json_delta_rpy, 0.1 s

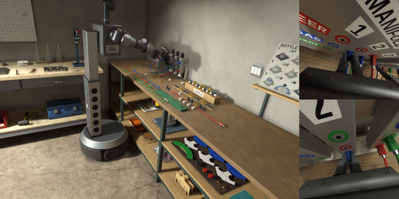R 788 -122 970, 64 -2 -77, -3 -100 0, 16. L 793 173 1013, 63 -40 -67, -2 -86 50, 16. Base. Camera -561 -1969 1572, 46 79 -41, 88 -47 7

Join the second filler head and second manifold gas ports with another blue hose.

{"right": {"grip": 0.00}, "left": {"grip": 0.00}, "base": {"forward": -0.3, "left": 0.0, "turn_left": 0.0}}
